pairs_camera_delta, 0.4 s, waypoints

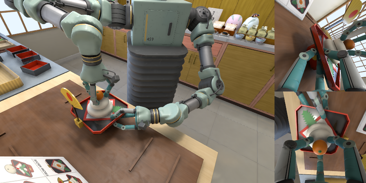R -152 20 534, -5 78 62, -86 29 -43, 44, tips 0 -29 146, 26 15 145, -27 16 145. L -95 113 552, -100 7 2, -7 -77 -63, 0, tips 0 12 144, 5 -4 148, -4 -4 145. Base. Camera 515, 5 -77 -63

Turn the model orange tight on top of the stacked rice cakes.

R: position x=+0 y=-1 z=+0 rotation rx=+0.1 ry=+0.0 rz=+0.0 grip=-24 thumb thumb_x=+0 thumb_y=+7 thumb_z=-2 index index_x=-8 index_y=-5 index_z=-2 middle middle_x=+8 middle_y=-5 middle_z=-2 | L: position x=+0 y=+1 z=+0 rotation rx=+0.0 ry=+0.0 rz=-0.1 grip=+39 thumb thumb_x=+0 thumb_y=-25 thumb_z=-16 index index_x=-37 index_y=+22 index_z=-38 middle middle_x=+32 middle_y=+20 middle_z=-33 | base forward=+0 left=+0 turn_left=+0.0
